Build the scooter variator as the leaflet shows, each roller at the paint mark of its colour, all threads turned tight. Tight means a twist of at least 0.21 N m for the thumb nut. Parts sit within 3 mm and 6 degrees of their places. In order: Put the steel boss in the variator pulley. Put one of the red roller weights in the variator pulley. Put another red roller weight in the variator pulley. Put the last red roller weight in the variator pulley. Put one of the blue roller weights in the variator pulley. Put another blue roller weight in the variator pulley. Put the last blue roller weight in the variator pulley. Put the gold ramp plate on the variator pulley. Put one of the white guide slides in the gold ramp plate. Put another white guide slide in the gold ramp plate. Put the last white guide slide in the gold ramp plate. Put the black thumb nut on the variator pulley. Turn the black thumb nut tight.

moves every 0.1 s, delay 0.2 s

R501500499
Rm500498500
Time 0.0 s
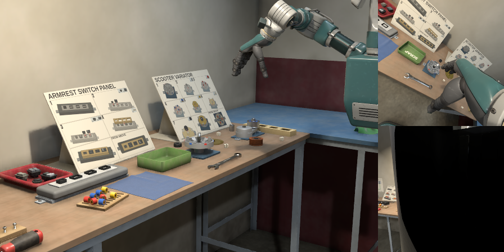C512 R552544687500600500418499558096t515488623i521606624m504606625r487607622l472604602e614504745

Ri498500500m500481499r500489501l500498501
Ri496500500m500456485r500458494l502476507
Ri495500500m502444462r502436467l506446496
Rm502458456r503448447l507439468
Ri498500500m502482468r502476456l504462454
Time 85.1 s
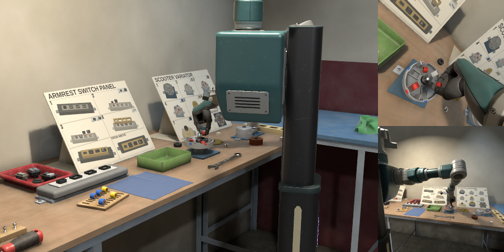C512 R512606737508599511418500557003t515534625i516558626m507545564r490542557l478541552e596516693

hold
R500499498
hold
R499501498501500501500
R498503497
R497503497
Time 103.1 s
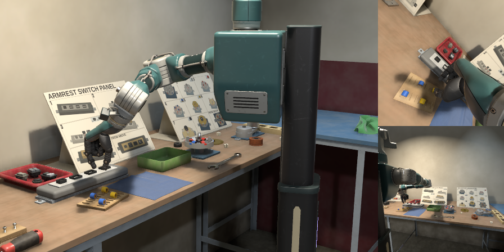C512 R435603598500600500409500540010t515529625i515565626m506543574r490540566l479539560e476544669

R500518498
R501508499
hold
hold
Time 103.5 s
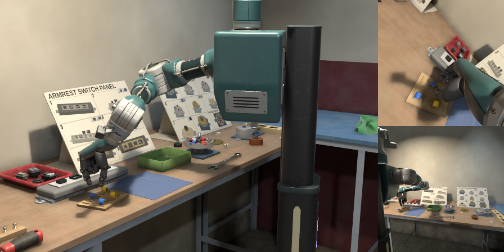C512 R434611595500600500408500540010t515529625i515565626m506543574r490540566l479539560e475548665

hold
hold
hold
R502499500
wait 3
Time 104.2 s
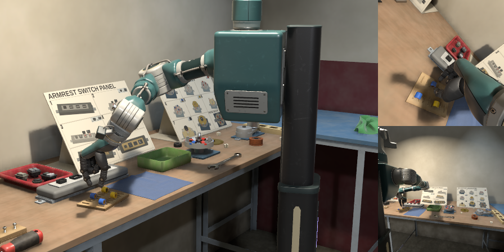C512 R435611595500600500408500540010t515529625i515565626m506543574r490540566l479539560e475548666

R496509500501498501500
R493518501501497501500
R495522500e501507498
R498519499
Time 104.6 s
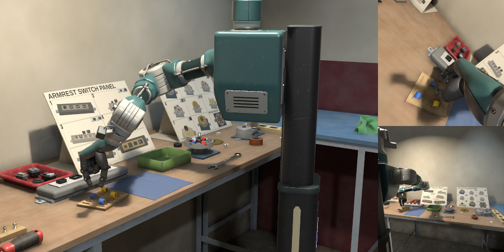C512 R433613596499600501408499538010t515529625i515565626m506543574r490540566l479539560e476550666

R500511499
hold
hold
hold
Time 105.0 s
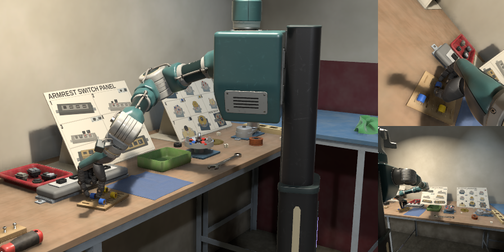C512 R432620596499600501407499538010t515529625i515565626m506543574r490540566l479539560e476552665

Rt500503500i500496500
Rt500505500i500494500
Rt500505500i500494500
Rt500505500i500495500
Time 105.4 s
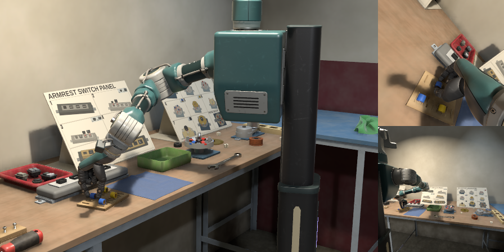C512 R432620596499600501407499538006t515531625i515562626m506543574r490540566l479539560e476552665

Rt500501499i500497499
Rt501505498i501493498m500500499r500500498l500500499
R501498499t501507497i501492497m500500497r500500497l500500497
R501488499t501508498
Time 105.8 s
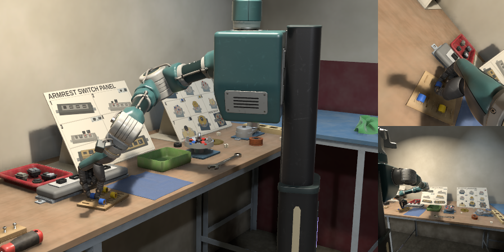C512 R432620596499600501407499538003t515533624i516558626m506543574r490540566l479539560e476552665

R500474499m500500497r500500497l501500497
R502459503501501500500m500500497r500500497l501501498e497477508
R505451510501503500500m500500497l501501498e500473514
R513460527501507500500m500500497r500500497l500500498e510479524
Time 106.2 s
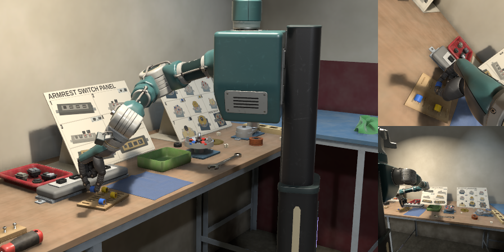C512 R433610597499600501407499538002t515533624i516558625m506543570r490540562l479540556e475547666

R520475544501512499500e520486533
R525489554502515499500m500500497r500501498l500500498e528492539
R526496556502515499500e533496538
R526500556502515499500e537497537
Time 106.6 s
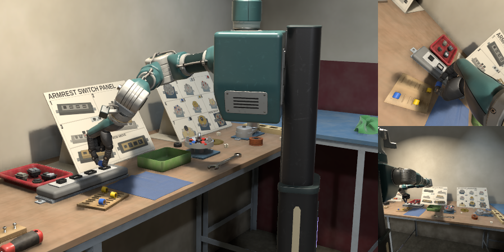C512 R439598613499600502414498551002t515533624i516558625m507544567r490540559l479540554e482540679

R526500556502516498500m500501498r500501499l500501499e539493536
R527499556501516498500
R527499556501515498500
R528499556502515498500r499501499
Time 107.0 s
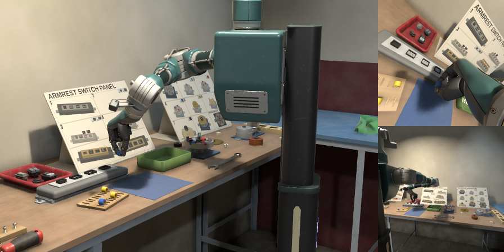C512 R450598637502600504427499569003t515533624i516558625m507545564r490541558l478541552e498538694

R529499554502515499500e551491525
R532499552502515499500e553488522
R534499551501515498500
R536499550501515498500
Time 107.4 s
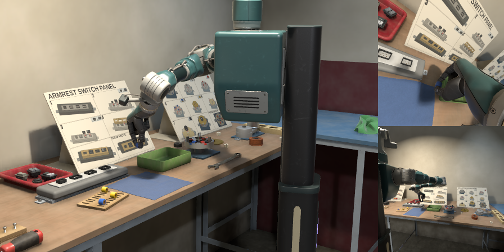C512 R461598661505600505444499583003t515533624i516558625m507545564r490542558l478541552e520534705

R537499549501515498500
R538499548501514498500
R539499547501514499500
R541499547501514499500
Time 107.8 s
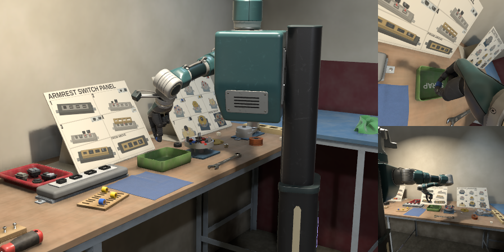C512 R476598683508600504463499593003t515533624i516558625m507545564r490542558l478541552e544531710

R541499546501514498500
R541499546500514498500
R541499546500514499500
R541499546501514499500e543492486
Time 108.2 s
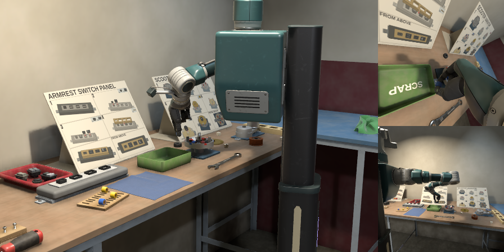C512 R493598703511599502482500598003t515533624i516558625m507545564r490542558l478541552e566526707

R541500545501514498500e537495486
R539504543500513498500e530496487
R534508538500511499500
R522516524501507499500
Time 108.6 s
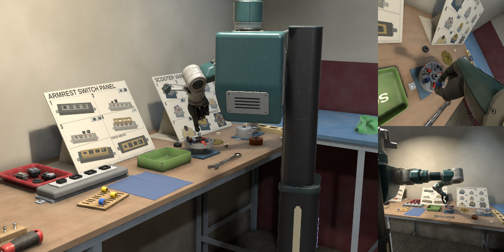C512 R510598723513599500502500600003t515533624i516558625m507545564r490542558l478541552e582523702

R510521510
R502518502501501500500
R500512499
hold
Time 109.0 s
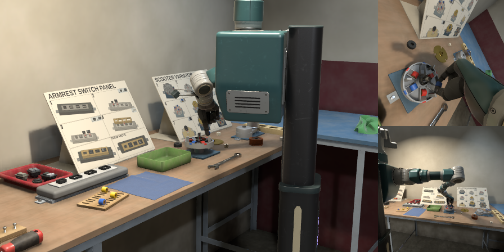C512 R516606730514599499508500600003t515533624i516558625m507545564r490542558l478541552e583522701

hold
R500500499
hold
hold
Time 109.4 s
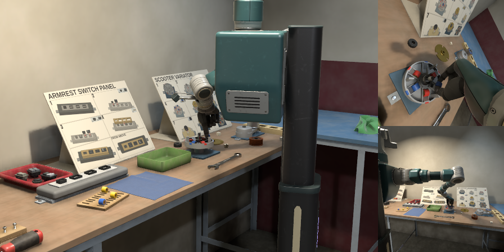C512 R516607730514599499509499600003t515533624i516558625m507545564r490542558l478541552e582522702

R499501498501498500500
R498502497503496500500
R499503497503497499500
R499504498502498500500
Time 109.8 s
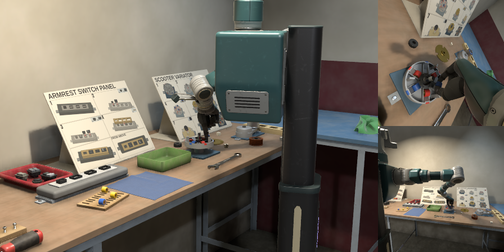C512 R515608730514599501506498600003t515533624i516558625m507545564r490542558l478541552e582522702

R500504499501499500500
R500504499
R500504499
R500504499
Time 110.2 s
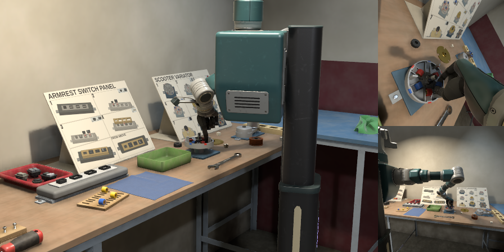C512 R515610730514599504504496600003t515533624i516558625m507545564r490542558l478541552e581522703

hold
hold
hold
R501500499t501504499i501497499
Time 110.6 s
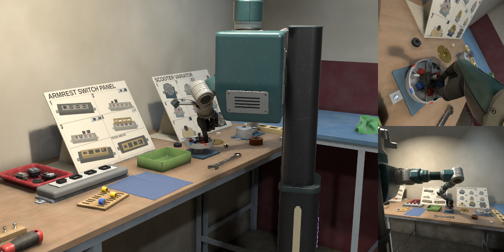C512 R515611730514599503504496600003t515533624i516558625m507545564r490542558l478541552e580523703

Rt500499500i500499500
Ri500501500
R500499499t500498500i500502500
Rt500498500i500502500
Rt500497500i500503500
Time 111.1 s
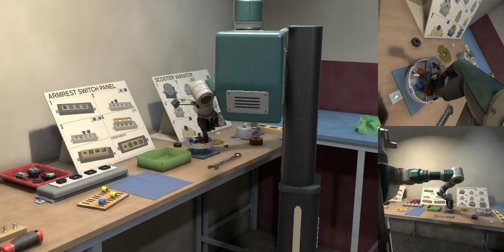C512 R515611730514599503504496600005t515532624i516559626m507545564r490542558l478541552e580523703

Rt500496500i499503500
hold
Rt499496500
hold
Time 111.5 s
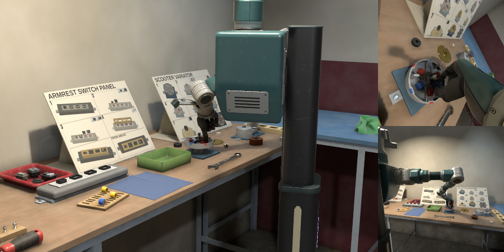C512 R515611730514599503504496600009t516529624i516562626m507545564r490542558l478541552e580523703

R499493498
R498481498
R493471491500498500500
R485467479500495501500t500502500i500502500m500501503r500498503l500498502
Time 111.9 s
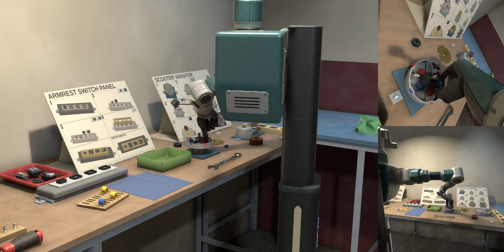C512 R514609730514599504504496600012t515526624i515563626m507545564r490542558l478541552e581522702

R475474465500491501500m500501504r501497504l501498503
R468486454500489501500m500500505r500499507l501499505
R463496448499487501500t500501500m500498506r500500505l501500504
R462500447499486501500t500501500l500500503
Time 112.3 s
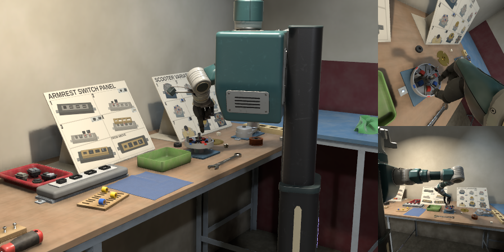C512 R507598720513599505495496600012t515528624i515565626m507545567r490540561l479539555e579523703

R463500447499486501500m499499504r500500502l500500502
R464500447499487501500
R464500447499487502500m500500502e449511510
R464500447499486502500l500500501
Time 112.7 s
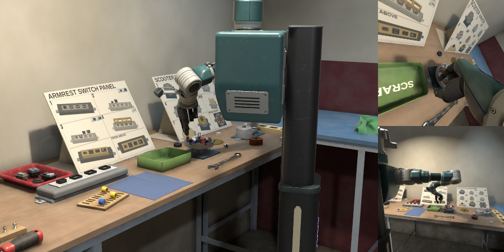C512 R492598697510599506476496597010t515529624i515565626m506543573r490540565l479539559e560528709

R464499447499486501500
R467501445499486501500
R469500444499487501500e440512492
R471500443498486501500e440511485
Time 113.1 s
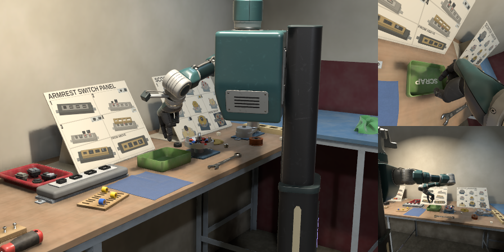C512 R477598675507600507457497590010t515529624i515565626m507543574r490540566l478539560e535533709

R472500442498486501500e441509481
R475500441498486501500e444510477
R476500441499486502500e446510472
R478500440499486501500e449510469
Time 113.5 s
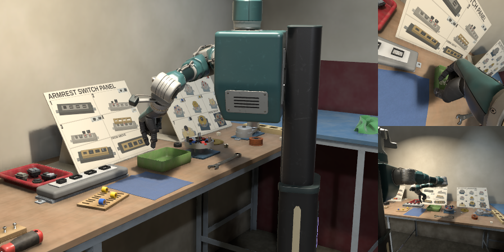C512 R465598651505600506440498580010t515529624i515565626m507543574r490540566l478539560e509538700

R479500439498485501500e450501464
R480500439498485501500e450488460
R480500440498486501500e454483459
R480500439498486501500e461491458
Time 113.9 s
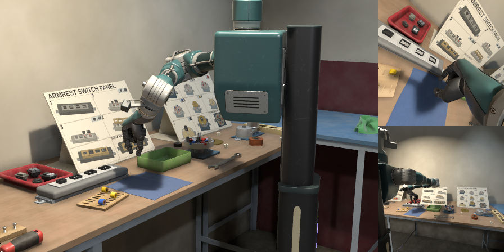C512 R456598626502600504425499566010t515529624i515565626m507543574r490540566l478539560e487538685

R481501439498486501500e468500458
R482503439498486501500e473504458
R483511446498487500500e479506460
R487522456498490500500e487515469
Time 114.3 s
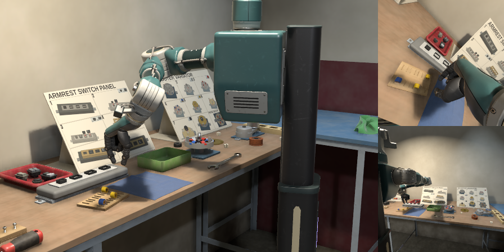C512 R448599600501600503413499549010t515529624i515565626m507543574r490540566l478539560e472536665

R492528472499493501500e496524481
R497528488
R500520498
hold
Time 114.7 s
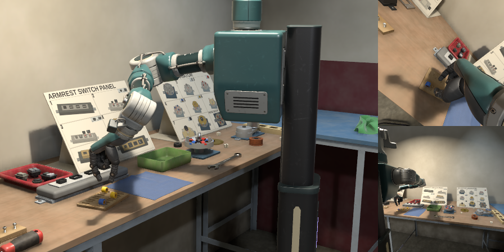C512 R443607584500600501407500537010t515529624i515565626m507543574r490540566l478539560e469544655

R501502500
hold
hold
R496508500
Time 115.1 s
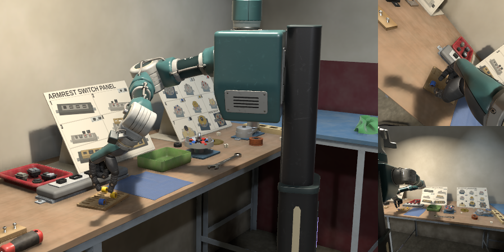C512 R443611584500600501407500537010t515529624i515565626m507543574r490540566l478539560e469546655

R493517500500500501500
R495521499
R499518499
R501511499
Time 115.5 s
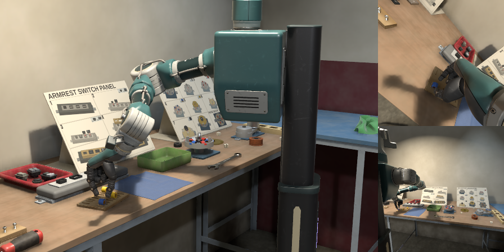C512 R441617584499600501407499538010t515529624i515565626m507543574r490540566l478539560e470549655

R501504499
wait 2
Rt500504500i500494500
hold
Rt500504500i501494500
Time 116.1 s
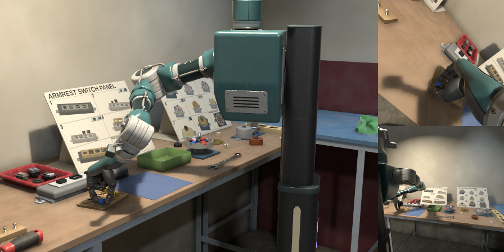C512 R441620584499600501407499538010t515529624i515565626m507543574r490540566l478539560e470550655

Rt500504500i501495500
Rt500504500i500498500
Rt500502499i500495498
Rt500506498i501492497m500500497r500500497l501500498
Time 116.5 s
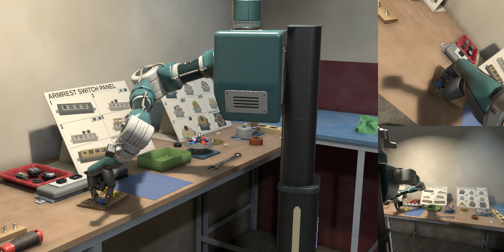C512 R441620584499600501407499538003t515533625i516559626m507543574r490540566l478539560e470550655

hold
R501494499t501508498i501493498m500500497r500500497l501500497e498494501
R501484499m500500497r500500497l501500497e497489502
R500471499500499500500m500500497e497483505
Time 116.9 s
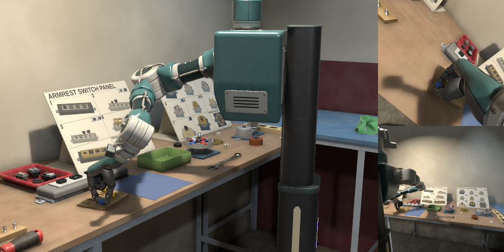C512 R441620584499600501407499538003t515533624i516558625m507543572r490540563l479539558e470549655

R499459500m500500497r500500497l500500498e497478507
R500457508501494500500m500500497r500500497l500500498e501473517
R499463520501487499500e509468531
R498475532502480498500m500500497r500501498l500501498
